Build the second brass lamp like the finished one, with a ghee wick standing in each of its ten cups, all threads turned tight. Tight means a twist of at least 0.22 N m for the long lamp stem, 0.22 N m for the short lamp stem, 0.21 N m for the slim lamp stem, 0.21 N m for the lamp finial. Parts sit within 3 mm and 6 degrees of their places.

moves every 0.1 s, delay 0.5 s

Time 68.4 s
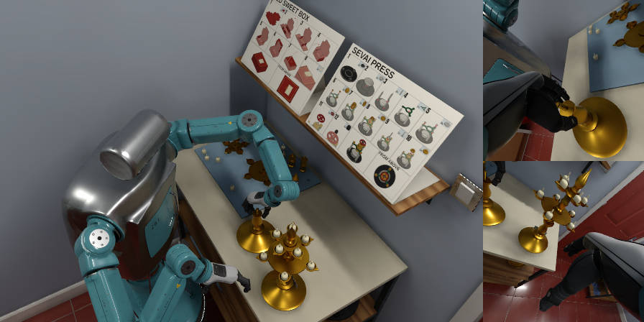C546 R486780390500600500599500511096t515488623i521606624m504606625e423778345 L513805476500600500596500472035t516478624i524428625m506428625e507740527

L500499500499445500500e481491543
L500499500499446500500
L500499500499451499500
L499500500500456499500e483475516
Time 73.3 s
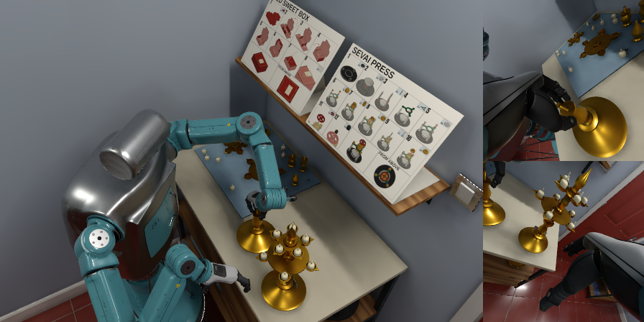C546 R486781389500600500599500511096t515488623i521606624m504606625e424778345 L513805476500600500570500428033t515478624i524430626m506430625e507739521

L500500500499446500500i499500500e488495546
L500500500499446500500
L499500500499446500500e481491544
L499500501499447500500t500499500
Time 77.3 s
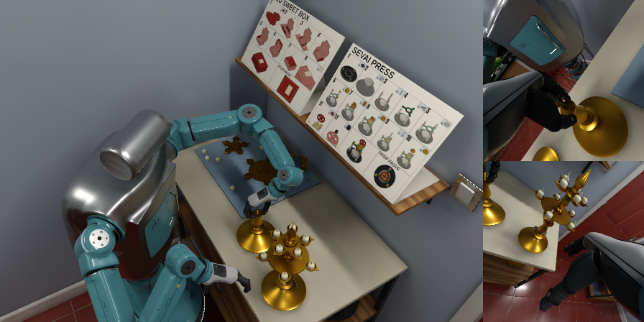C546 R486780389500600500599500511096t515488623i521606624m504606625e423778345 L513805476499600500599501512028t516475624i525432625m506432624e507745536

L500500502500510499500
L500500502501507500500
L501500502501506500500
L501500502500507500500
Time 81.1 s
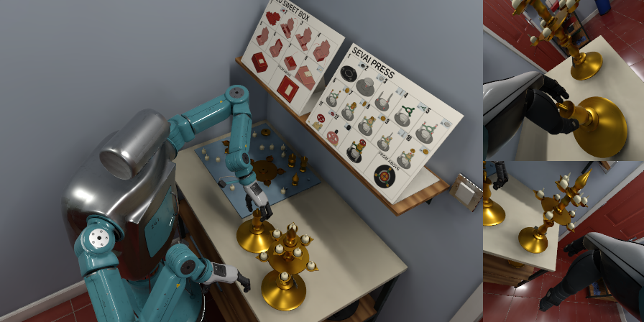C546 R486781389500600500599500511096t515488623i521606624m504606625e424778345 L513805476501600500422500562045t516483624i524423626m506424625e496743564

L503466506500497500500t500510500i500490500m500489500
L508465512500494501500
L514479523501488501500t500504500e488492514
L519497532501483500500e487501518
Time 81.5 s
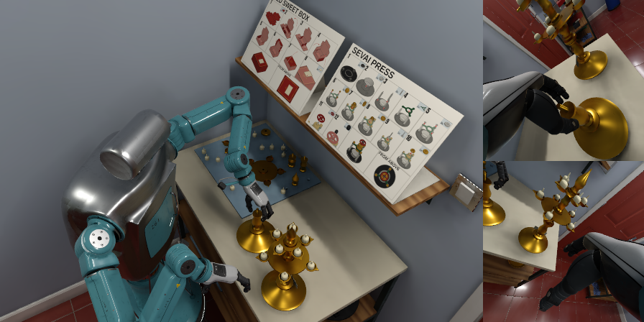C546 R486780390500600500599500511096t515488623i521606624m504606625e424778345 L513804476501600500421500562045t516483624i524423626m506424625e496742564

L521508536500481500500e486507519
L522512537500481500500
L523512536500481500500
L522513536501481500500
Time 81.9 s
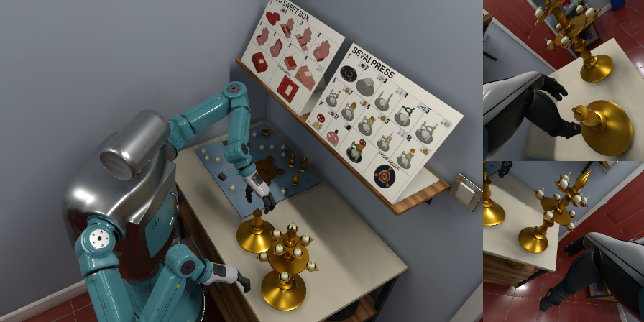C546 R486780390500600500599500511096t515488623i521606624m504606625e424778345 L515791480500600500417500556065t515493624i524413626m506413625e492738568

L522512537501481500500
L522512537500481499500
L522512537500481499500
L521513537500481500500
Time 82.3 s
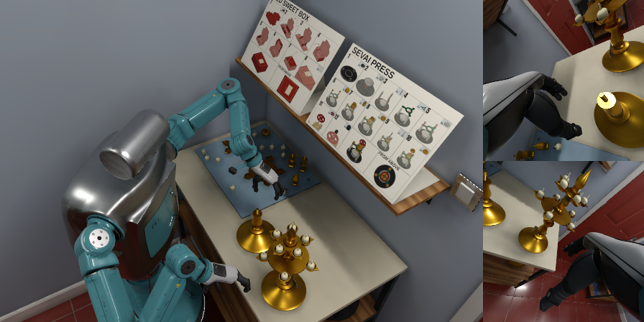C546 R486781390500600500599500511096t515488623i521606624m504606625e423778345 L524794495500600500405500531067t515494624i524413626m506412625e486742576

L519512538500481500500
L516512540501481500500e492503507
L512512543501480500500e490502508
L509511546500481499500
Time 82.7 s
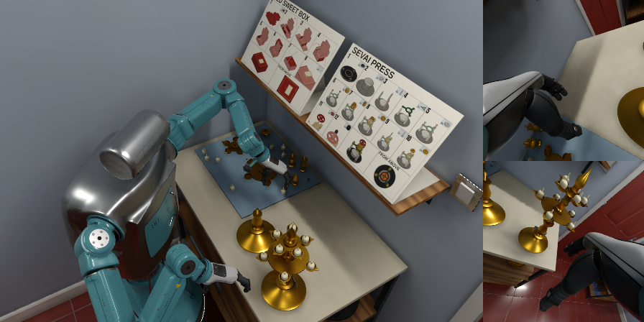C546 R486780390500600500599500511096t515488623i521606624m504606625e423778345 L534799511500600500400500504067t515494624i524413626m506412625e482746581

L505512549500481499500
L501512551500481500500
L498511552501482500500
L495511553501482500500
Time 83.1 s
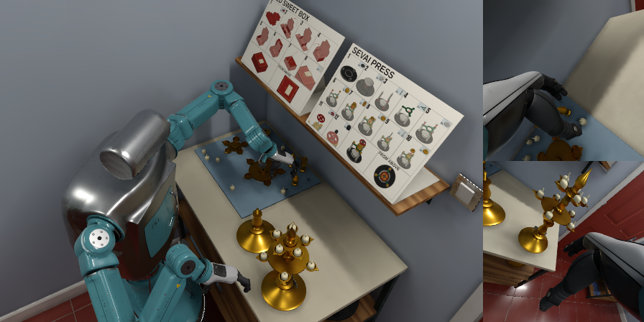C546 R486780390500600500599500511096t515488623i521606624m504606625e423778345 L541805527499600500403499476067t515494624i524413626m506412625e478748584

L492511553500483500500
L490511553500483500500
L490510553501483500500
L490510553501484500500
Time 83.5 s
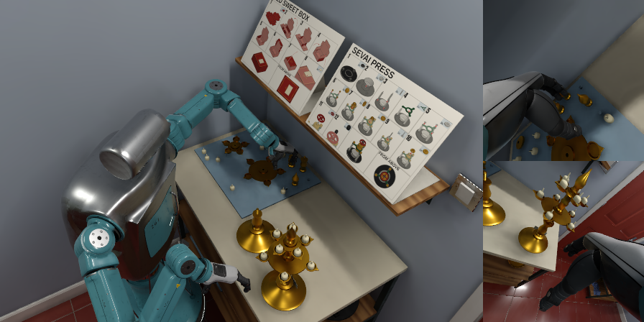C546 R486780390500600500599500511096t515488623i521606624m504606625e423778345 L543810549500600500414500449067t515494624i524413626m506412625e470751589

L490511553500484500500
L490511553500483500500e485506504
L490510553501483500500e488506502
L490510553501484500500e491505502
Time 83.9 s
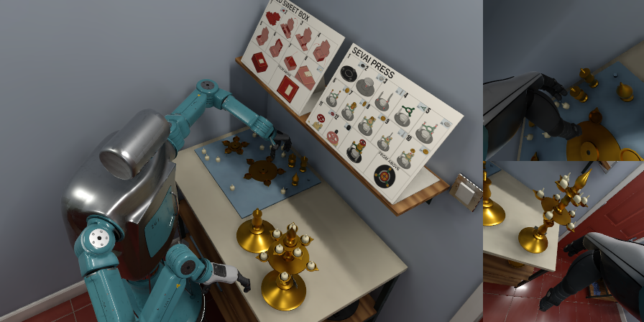C546 R486780390500600500599500511096t515488623i521606624m504606625e423778345 L540814571500600500430500429067t515494624i524413626m506412625e460754594

L490510553500484499500
L490511552500484500500
L491509547501485500500
L493507540501488500500
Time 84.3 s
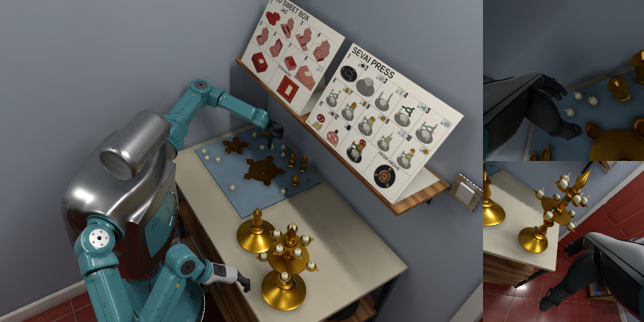C546 R486781390500600500599500511096t515488623i521606624m504606625e424778345 L536819594499600500449499414067t515494624i524413626m506412625e454756596

L495505529501491500500
L497504519501494500500
L498502509
hold
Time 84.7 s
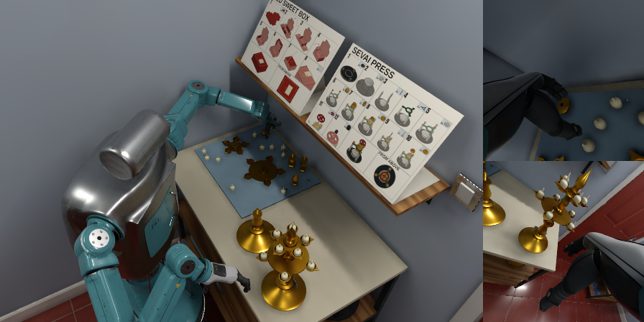C546 R486780390500600500599500511096t515488623i521606624m504606625e423778345 L532823617499600499471499404067t515494624i524413626m506412625e453756596

hold
L500500500
hold
L500506500
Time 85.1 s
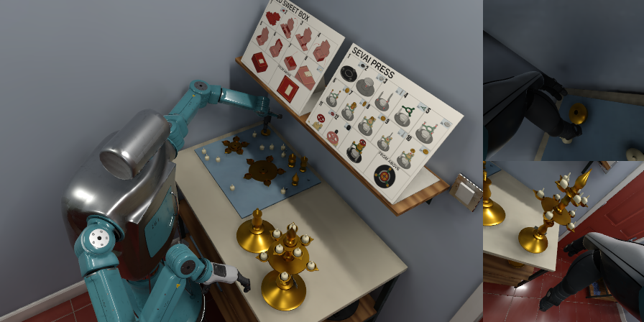C546 R486781390500600500599500511096t515488623i521606624m504606625e423778345 L529825628499600500482500402067t515494624i524413626m506412625e455756596

L500516499
L500522499
L500521500
L500516500
L500511500
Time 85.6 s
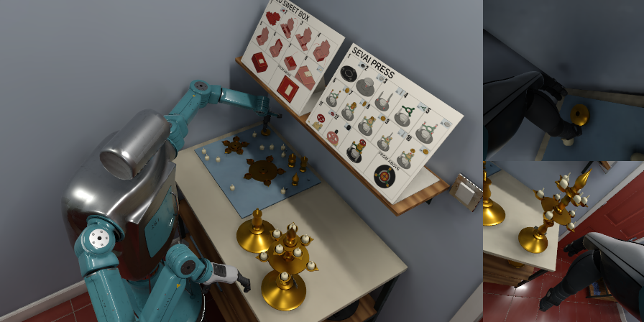C546 R486780390500600500599500511096t515488623i521606624m504606625e423778345 L529826628500600500482500402067t515494624i524413626m506412625e455756596

L500507500
hold
hold
hold
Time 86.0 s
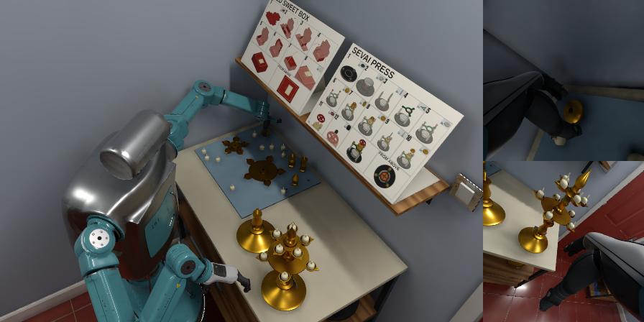C546 R486780390500600500599500511096t515488623i521606624m504606625e423778345 L529834628499600500482500402067t515494624i524413626m506412625e459756594

Lt500495500i500504500m500505500
hold
Lt500495500i500504500m500505500
Lt500496500i500504500m500505500
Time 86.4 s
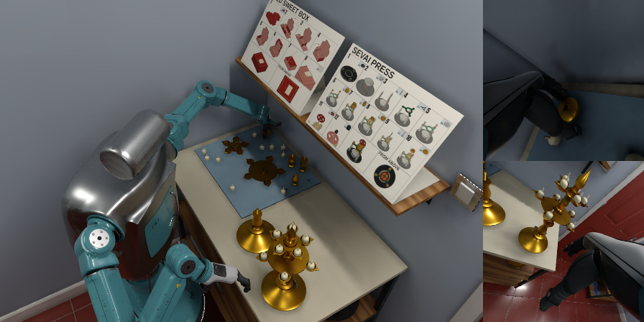C546 R486780390500600500599500511096t515488623i521606624m504606625e423778345 L529837628500600500482500402067t515494624i524413626m506412625e460756594

Lt500496500i500505500m500505500
Lt500496500i500505500m500505500
Lt500496500i500505500m500505500
Lt500496500i500506500m500505500
Lt500496500i500506500m500505500
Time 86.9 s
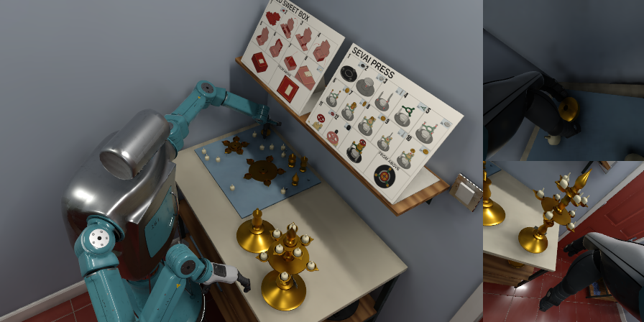C546 R486780390500600500599500511096t515488623i521606624m504606625e423778345 L529837628500600500482500402057t515489624i524417626m506418625e460756594

Lt500496500i500501500m501500500
Lt500494499i499503499m500502499
Lt501487498i499506499m500505499
Lt501481496i499510498m499509497
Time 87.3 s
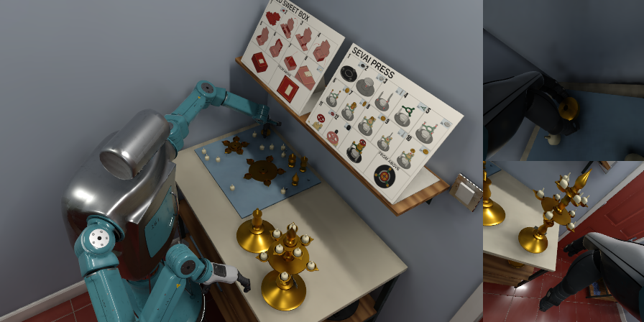C546 R486780390500600500599500511096t515488623i521606624m504606625e423778345 L529836628500600500482500402046t515484624i524423626m506424625e460756594

hold
L501494498t501481496i499511498m500510497
L501483495m500510498
L501475484500501500500
L502474468500503500500
L503477455500504500500
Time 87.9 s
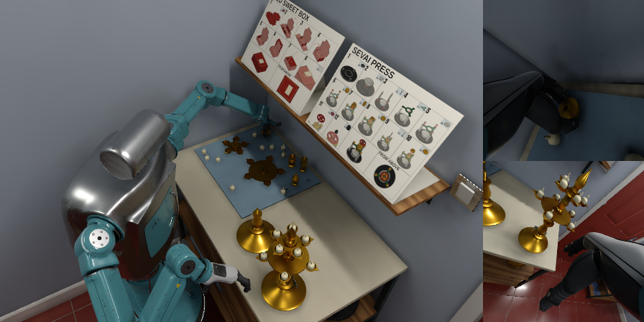C546 R486780390500600500599500511096t515488623i521606624m504606625e423778345 L529837628500600500482500402041t515482624i524426625m506426625e460756594

L504481449500505500500
L504484447499505500500
L504485446499505500500
L504485446500505501500
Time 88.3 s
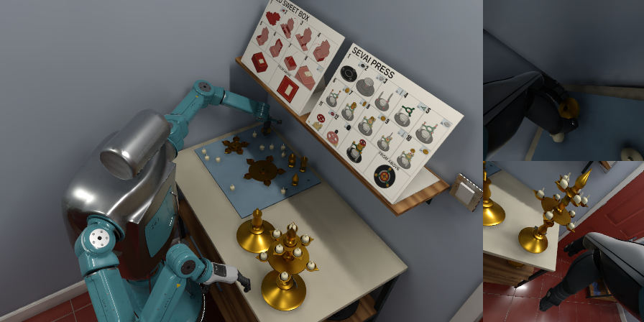C546 R486780390500600500599500511096t515488623i521606624m504606625e423778345 L530829623500600500481500402040t515482624i525427625m506426625e455756595

L504484446500506501500
L503484446499506501500
L502484447499507500500
L503483447500508500500
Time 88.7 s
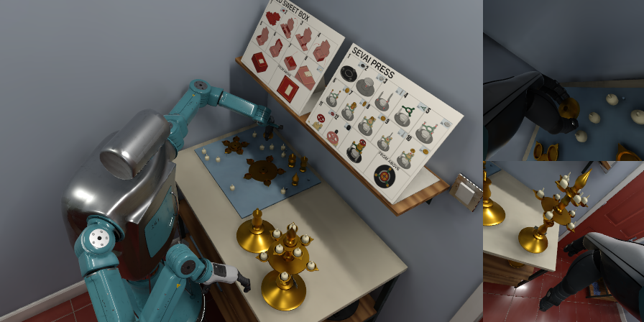C546 R486780390500600500599500511096t515488623i521606624m504606625e423778345 L531821602500600500474500403040t515482624i525427625m506426625e456755595

L502483447500509501500
L502482447500510501500e527490487
L501481448499511500500
L501479448499512500500
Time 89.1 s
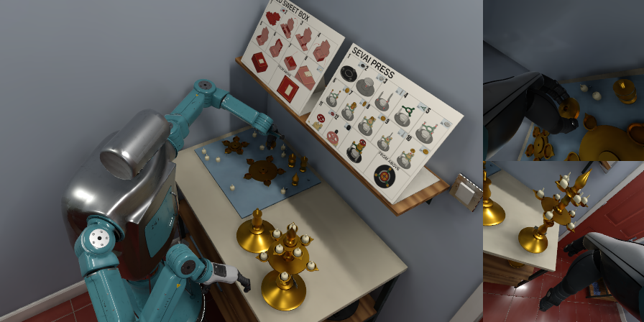C546 R486780390500600500599500511096t515488623i521606624m504606625e423778345 L533815579500600500466500406040t515482624i525427625m506426625e463753593

L500480448500513501500
L501480448500513501500
L500480449500513500500
L499480449500514500500e524484475
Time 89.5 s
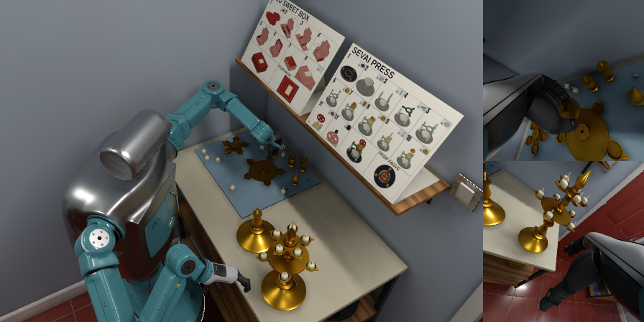C546 R486780390500600500599500511096t515488623i521606624m504606625e423778345 L533807556500600501453501412040t515482624i525427625m506426625e474750587

L498480448499514500500e523482472
L496481448499515500500e521484471
L493483448500515500500t503481496i498510498m500510497e520485469
L488485449500516500500
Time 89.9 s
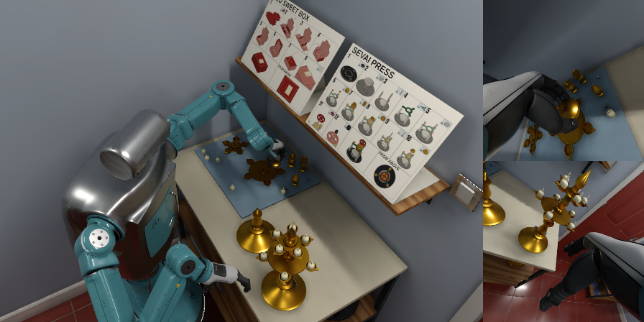C546 R486781390500600500599500511096t515488623i521606624m504606625e423778345 L533799534500600501438500422040t515482624i525427625m506426625e485745577

L483489449500517500500
Re500501500 L477494451500518501500e512486469
L472498454499518501500e508480470
L470501459499517500500
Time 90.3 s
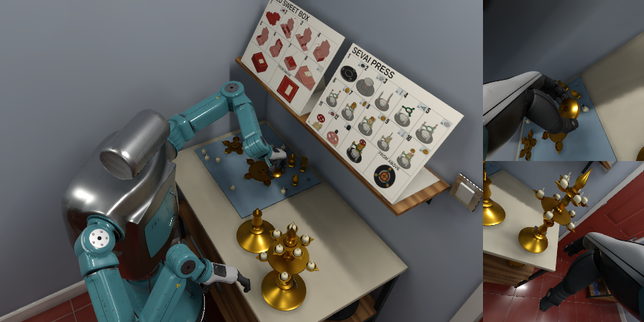C546 R486781390500600500599500511096t515488623i521606624m504606625e423778345 L532791512500600501422501437040t515482624i525427625m506426625e495738565

L472506465500515500500
L479509474500511500500
L488512486500506501500t500481496
L495510494499503501500
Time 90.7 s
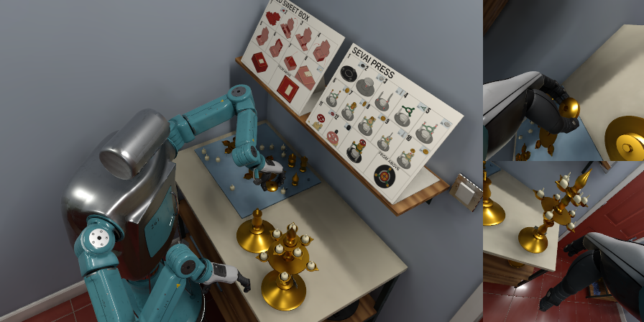C546 R486781390500600500599500511096t515488623i521606624m504606625e424778345 L524787491500600501409500459040t516482624i524427625m506427625e500732551

hold
hold
hold
hold
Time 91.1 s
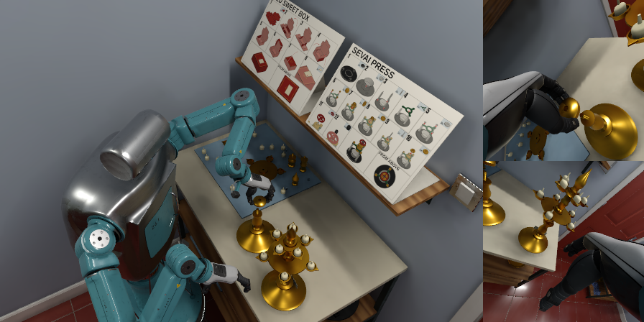C546 R486780389500600500599500511096t515488623i521606624m504606625e424778345 L513790477501600501403501477040t517482624i524427625m506427625e503732541

L501500501501500499500
L501502501
L500504500
L500505500
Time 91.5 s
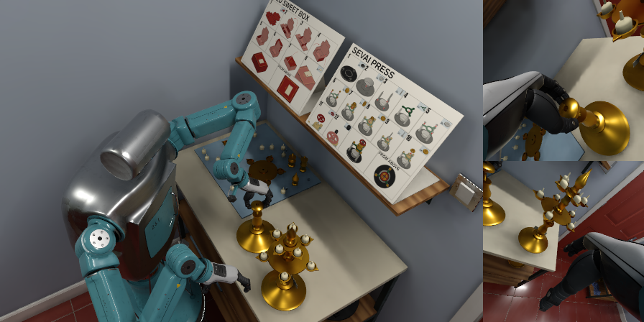C546 R486780390500600500599500511096t515488623i521606624m504606625e424778345 L513792476500600500402500479040t516482624i524427625m506427625e504732541

L500505500
L500505500
L500505500
L500505500
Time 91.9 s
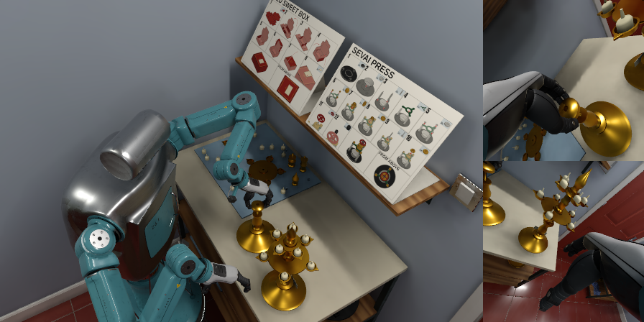C546 R486781390500600500599500511096t515488623i521606624m504606625e424778345 L513793477501600501402501479040t516482624i524427625m506427625e504733541

L500505500
L499505500
L499505500
L500505500
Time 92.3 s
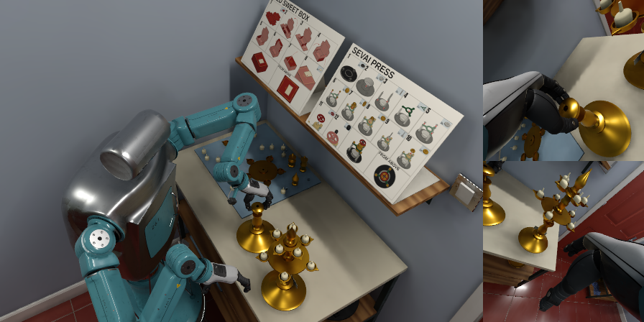C546 R486781390500600500599500511096t515488623i521606624m504606625e424778345 L513796477501600501402501479040t516482624i524427625m506427625e504734541

L500505500
L500505500
L500505500e500500499
L500505500e500500499
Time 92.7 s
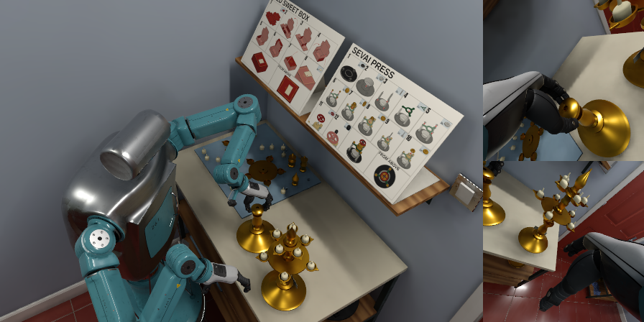C546 R486780390500600500599500511096t515488623i521606624m504606625e424778345 L513798477501600501402501479040t516482624i524427625m506427625e505736540

Le500500499
hold
hold
hold
